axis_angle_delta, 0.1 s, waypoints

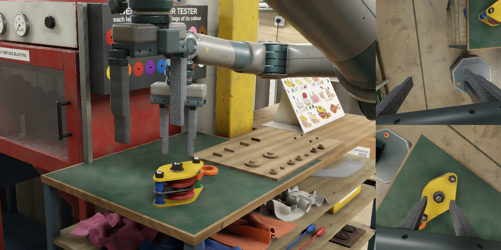R 591 99 127, 0 0 -100, 92 39 0, 54. L 409 418 282, 0 0 -100, 0 -100 0, 128. Base. Camera -68 985 474, 56 -79 -25, -81 -58 2

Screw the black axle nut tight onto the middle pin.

right position: 0.0 0.0 8.2; rotation: 0.00 0.00 1.00 29.7; gripper: 7.0
left position: 0.0 -0.1 0.0; rotation: 0.49 -0.87 -0.01 0.1
base: 0.0 0.0 0.0
